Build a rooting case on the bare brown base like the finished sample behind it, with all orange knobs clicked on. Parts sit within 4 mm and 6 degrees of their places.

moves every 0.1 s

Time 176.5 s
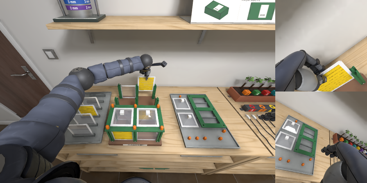C544 R618584286500600500531500595096t515488623i521606624m504606625r487607622l472604602e633541185 L517611397502600505496505400000t515457624i524446625m506446625r489458556l478459551e444561331 E518544

L500538500e503518498
L499536500t508456469i494526485e501516497
L499532500
L500526500
L500520499
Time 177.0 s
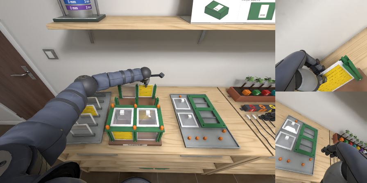C544 R618584286500600500531500595096t515488623i521606624m504606625r487607622l472604602e633541185 L517628397502600505496505400000t515457624i523446625m506446625r489458556l478459551e445570329 E518544

L500512499
L500507499
L500502500
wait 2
Lt503475488i497514494m499512493
Lt501500500i500501500m500501500
Lt500501500i500498500m500499500
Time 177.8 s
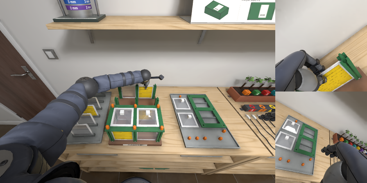C544 R618584286500600500531500595096t515488623i521606624m504606625r487607622l472604602e633541185 L517631397502600505496505400000t515458624i523445625m505446625r489458556l478459551e446572329 E518544

Lt500502500i500497500m501497500
Lt500502499i500496499m500496499
Lt500509500i500492500m500492500r500501502l500501501
Lt500510500i500492500m500492500r501503503l500501504
Lt500508500i500496500m500496500r500502506l500501503
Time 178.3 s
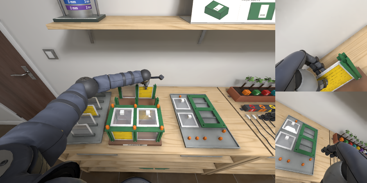C544 R618584286500600500531500595096t515488623i521606624m504606625r487607622l472604602e633541185 L517631397502600505496505400014t515467624i524437625m506438625r490459558l478459552e446572329 E518544

Lt500503500r500501504l501501506
Li500501500r500500503l501501504
L500496500r500500502l501501504
L500489500r500500502
L497479500r500500502
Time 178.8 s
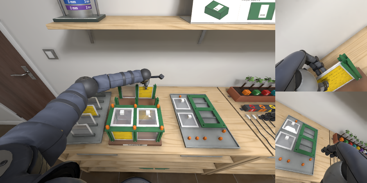C544 R618584286500600500531500595096t515488623i521606624m504606625r487607622l472604602e633541185 L517629397502600505496505400018t515470624i523437625m506437625r490460563l479461559e445571329 E518544

L493470500r500500502l500500501
L486466500t500501500i500499500m500499500r500500502e483481502
L477466499499499500500
L468472495
L461481492499499500500
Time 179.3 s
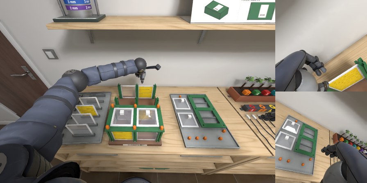C544 R618584286500600500531500595096t515488623i521606624m504606625r487607622l472604602e633541186 L508612396502600505497505400020t515471624i523436625m506436625r490460566l478461560e434563329 E518544

L455490489
L452498485499499501500
L451501483e455496483
L451502484499499500500e456496480
L451502484499498500500e457495477
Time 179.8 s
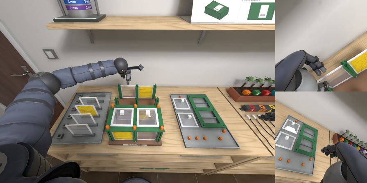C544 R618584286500600500531500595096t515488623i521606624m504606625r487607622l472604602e633541185 L482610389502600504499504400020t515471624i523436625m506436625r490460566l478461560e410561321 E518544

L451502483
L451502484499499501500
L451503484498499500500
L451503484498499500500
L451505485
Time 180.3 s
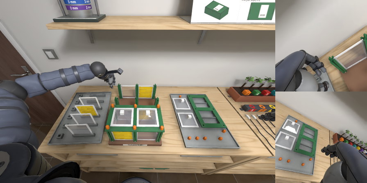C544 R618584286500600500531500595096t515488623i521606624m504606625r487607622l472604602e633541185 L455611380501600502501502400020t515471624i523436625m506436625r490460566l478461560e389559305 E518544

L451509488499499501500
L451512490
L452515492499499500500
L452518494499499500500
L454518495
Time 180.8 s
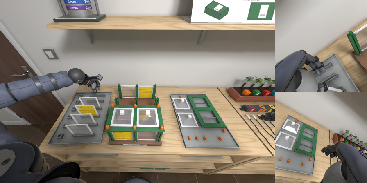C544 R618584286500600500531500595096t515488623i521606624m504606625r487607622l472604602e633541186 L428619374501600501503501400020t515471624i523436625m506436625r490460566l478461560e377556288 E518544

L456517496500499500500
L463514496500498500500
L473511497
L484507498
hold
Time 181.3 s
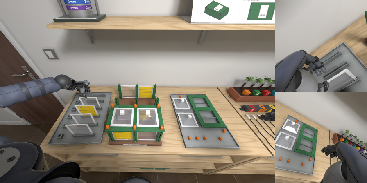C544 R618584286500600500531500595096t515488623i521606624m504606625r487607622l472604602e633541186 L411626372501600501504501400020t515471624i523436625m506436625r490460566l478461560e373554280 E518544

L499500500
hold
hold
L500504499
L500508499
L500512498499500500500
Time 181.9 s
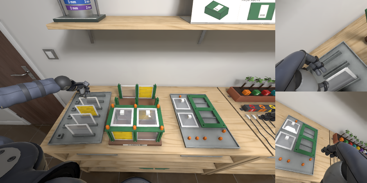C544 R618584286500600500531500595096t515488623i521606624m504606625r487607622l472604602e633541186 L411627372500600501504501400020t515471624i523436625m506436625r490460566l478461560e373554280 E518544

L501514499
L501515499
L500514499t500496500i500503500m500503500
L500511499t500495500i500504500m500504500
L500507500t500495500i500504500
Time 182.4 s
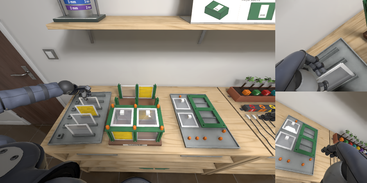C544 R618584286500600500531500595096t515488623i521606624m504606625r487607622l472604602e633541185 L411635371500600500504500400015t515468624i524438625m506438625r490460566l478461560e374555282 E518544

L500504500t500496500i500504500m500504500
Lt500496500i500504500m500504500
Lt500496500i500505500m500504500
Lt500496500i500505500m500504500
Lt500496500i500505500m500504500
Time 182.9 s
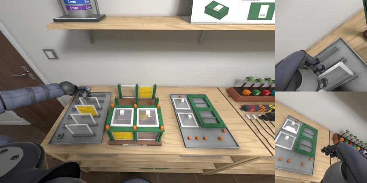C544 R618584286500600500531500595096t515488623i521606624m504606625r487607622l472604602e633541186 L411636371500600500504500400003t515462624i524444625m506444625r490460566l478461560e374556283 E518544

Lt500496500i500505500m500504500
Lt500500499i500501500m500505500
Lt502481492i498509496m500507496r500499499l501500499
L500499500t505463480i496517491m499515490r500500497l501500497
L500495500t508452468i494523487m498521485
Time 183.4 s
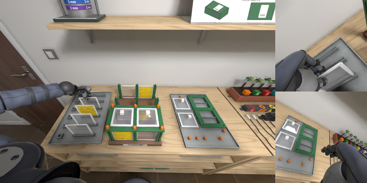C544 R618584286500600500531500595096t515488623i521606624m504606625r487607622l472604602e633541185 L411636371500600500504500400000t515460624i522447625m506447625r490460565l479461559e374556283 E518544

L500489500i496524487r500500497
L500483500500501501500t509455469i499524486r500500497l501500497
L501478500500502501500i496524487
L504475502500505500500r500500497
L508475503500509499500i495523487r500499497l500500498
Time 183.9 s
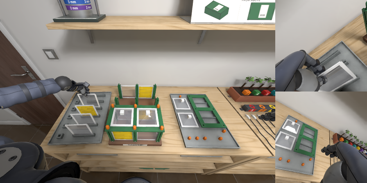C544 R618584286500600500531500595096t515488623i521606624m504606625r487607622l472604602e633541186 L412626372500600500500500400000t516458623i523447625m506447624r490460560l479461555e373554280 E518544

L511476506501513499500
L513476507501515500500
L515477508501517500500t507456470r500499498l500499498
L516477508500518500500
L516477508500518500500
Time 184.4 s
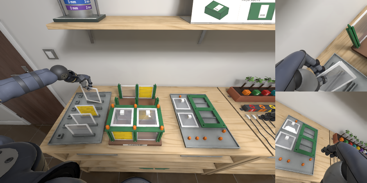C544 R618584286500600500531500595096t515488623i521606624m504606625r487607622l472604602e633541186 L419613376500600501472501404000t516458623i523447625m506447624r490459557l479460552e374554282 E518544

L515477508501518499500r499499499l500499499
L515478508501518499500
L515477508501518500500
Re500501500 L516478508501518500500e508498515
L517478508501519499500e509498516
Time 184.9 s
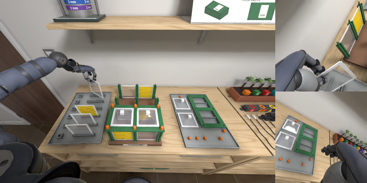C544 R618584286500600500531500595096t515488623i521606624m504606625r487607622l472604602e633541186 L427602380502600502444503417000t516458623i523447625m506447624r490458556l478459551e377554289 E518544

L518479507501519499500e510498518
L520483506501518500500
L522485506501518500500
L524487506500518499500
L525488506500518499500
